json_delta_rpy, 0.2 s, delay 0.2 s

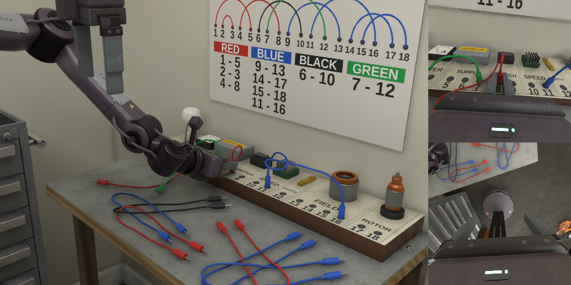R 302 -53 379, 0 0 -100, 0 -100 0, 110. L 701 220 65, 92 19 -34, 20 -98 0, 12. Base. Camera 106 -675 512, 49 80 -34, 85 -52 0

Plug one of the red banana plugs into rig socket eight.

{"left": {"position": {"x": -1.1, "y": 0.3, "z": -3.9}, "grip": 0.00}}
